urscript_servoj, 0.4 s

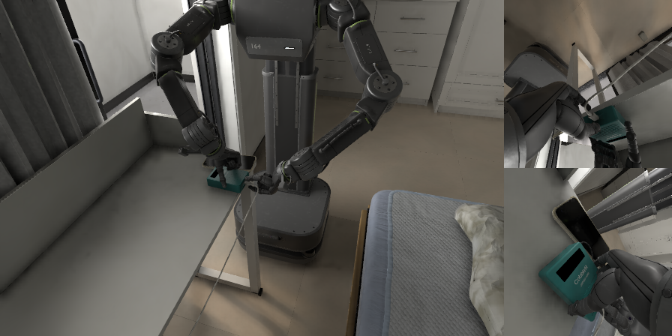R joints 81 13 -116 62 -52 70 32, 500 -32 772, 20 29 -94, -98 5 -19, 47, tips 14 -1 105, 13 81 105, 5 37 55, -8 33 49, -17 32 45. L joints 54 34 -84 72 120 -52 110, 502 32 765, 2 -100 -8, 24 -7 97, 15, tips 12 -20 104, 13 -59 104, 5 -36 58, -8 -33 51, -18 -32 47. Torso joints 695. Camera 1217 327 1414, -74 -29 -61, -33 94 -6
servoj([1.4181, 0.2304, -2.0172, 1.0859, -0.9123, 1.2212, 0.5540]) # right
rq_move(105) # right
set_thumb([0.014, -0.001, 0.105]) # right
set_index([0.013, 0.081, 0.105]) # right
set_middle([0.005, 0.037, 0.055]) # right
set_ring([-0.008, 0.033, 0.049]) # right
set_little([-0.017, 0.032, 0.045]) # right
servoj([0.9425, 0.5910, -1.4620, 1.2651, 2.0957, -0.8995, 1.9266]) # left
rq_move(208) # left
set_thumb([0.012, -0.020, 0.104]) # left
set_index([0.013, -0.059, 0.104]) # left
set_middle([0.005, -0.036, 0.058]) # left
set_ring([-0.008, -0.033, 0.051]) # left
set_little([-0.018, -0.032, 0.047]) # left
set_torso([0.695])

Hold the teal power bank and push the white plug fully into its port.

servoj([1.4158, 0.2312, -2.0170, 1.0860, -0.9136, 1.2162, 0.5519]) # right
rq_move(152) # right
set_thumb([0.015, 0.040, 0.100]) # right
set_index([0.016, 0.036, 0.099]) # right
set_middle([0.005, 0.037, 0.054]) # right
set_ring([-0.008, 0.034, 0.049]) # right
servoj([0.9425, 0.5905, -1.4619, 1.2641, 2.0961, -0.9001, 1.9260]) # left
rq_move(81) # left
set_thumb([0.012, 0.009, 0.104]) # left
set_index([0.013, -0.087, 0.105]) # left
set_middle([0.005, -0.037, 0.062]) # left
set_ring([-0.008, -0.033, 0.054]) # left
set_little([-0.018, -0.032, 0.049]) # left
